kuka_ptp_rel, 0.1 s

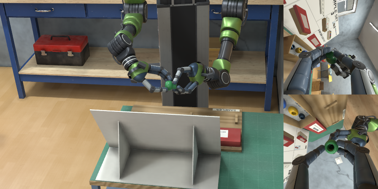R joints 9 -8 103 42 -56 -149, 504 -101 195, 15 86 -48, -89 33 31, 29, tips 0 -23 145, 12 23 146, -12 23 146. L joints -20 -2 62 148 -76 12, 508 -60 192, 70 -71 -2, -21 -24 95, 9, tips 0 15 145, 12 -7 143, -12 -16 147. Torso joints 816. Base. Camera 2076 -109 1074, -86 -5 -50, -2 100 -7

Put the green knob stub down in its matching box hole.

R: GRIP(14.0)
L: GRIP(0.0)
L: SET_thumb({thumb_x 0.0, thumb_y 3.0, thumb_z 1.0})
L: SET_middle({middle_x 0.0, middle_y -7.0, middle_z 3.0})
